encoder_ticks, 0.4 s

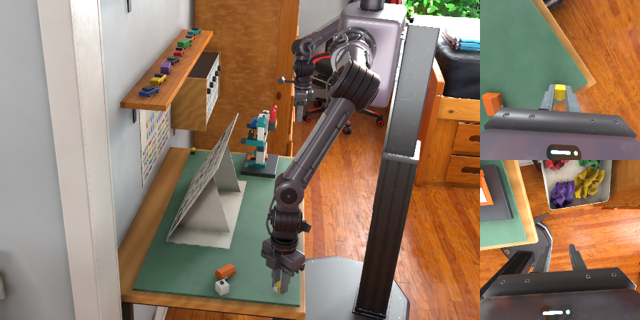R joints 93 80 -125 125 -62 -18 -59, 304 -318 140, 0 0 -100, 18 -98 0, 36. L joints 65 103 -130 88 -26 8 -43, 125 613 38, 0 0 -100, -87 49 0, 20. Torso joints 761. Base. Camera -101 1712 954, 27 -85 -45, -94 -32 4
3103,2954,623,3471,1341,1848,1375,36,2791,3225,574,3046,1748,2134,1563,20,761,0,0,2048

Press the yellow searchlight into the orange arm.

3104,2954,623,3471,1340,1848,1374,36,2758,3311,716,3253,1634,2012,1537,14,760,0,0,2048
